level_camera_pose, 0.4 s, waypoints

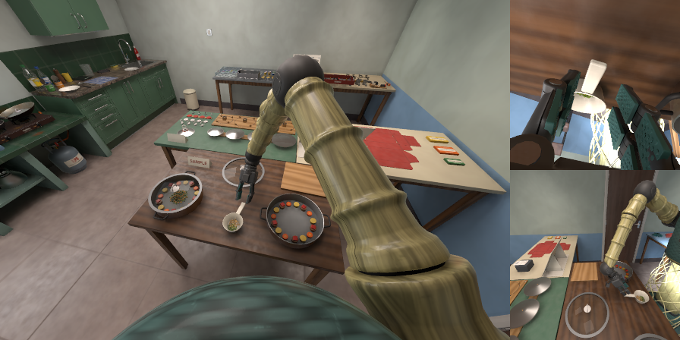R -57 713 536, -22 79 -58, 93 -1 -37, 46. Camera 802, 0 69 72, 100 0 0
R486678384478579442593499463046

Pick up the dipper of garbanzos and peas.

R482691376475579443591499459046
